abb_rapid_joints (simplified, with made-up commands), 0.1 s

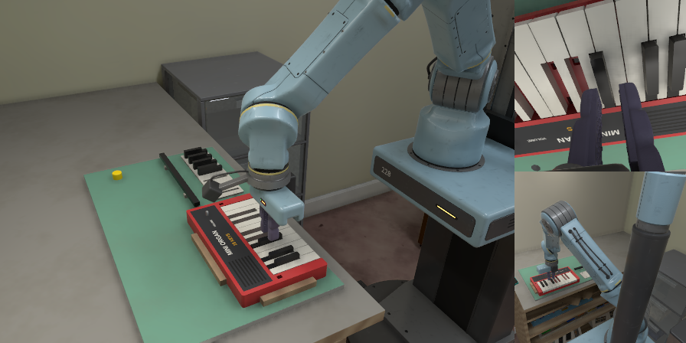R joints -31 45 -31 103 22 48 148, 569 91 64, 0 1 -100, -1 100 1, 14. Torso joints 524. Base. Camera 855 626 514, -39 -78 -49, -90 44 0
MoveAbsJ [-31.3,45.2,-31.2,103.0,21.8,48.4,147.6], v10, fine, tool0;
g_MoveTo 14.1;
Set_torso [524.0];
Set_base [0.0,0.0,0.0];

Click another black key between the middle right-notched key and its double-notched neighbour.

MoveAbsJ [-31.3,45.1,-30.3,103.2,22.9,48.2,147.4], v50, fine, tool0;
Set_base [0.0,0.1,0.0];
